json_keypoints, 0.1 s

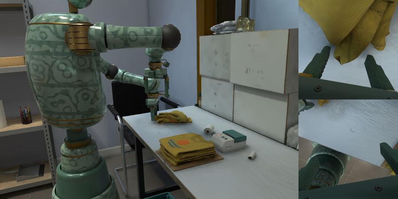R 414 -39 973, 0 1 -100, 57 -82 -1, 110. L 466 141 778, 0 0 -100, -58 -82 0, 64. Base. Camera -53 -1160 1228, 34 91 -24, 93 -37 -6
{"right": {"points": [413.6, -40.5, 1093.1, 376.5, 14.5, 973.8, 451.0, -92.0, 972.4]}, "left": {"points": [465.8, 140.9, 897.6, 441.6, 107.0, 777.6, 489.9, 175.2, 777.7]}, "base": [0.0, 0.0, 0.000]}

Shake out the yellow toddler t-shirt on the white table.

{"right": {"points": [413.6, -40.4, 1093.1, 376.5, 14.5, 973.8, 451.0, -91.9, 972.4]}, "left": {"points": [466.1, 140.8, 893.1, 442.0, 107.1, 773.0, 490.3, 175.2, 773.2]}}
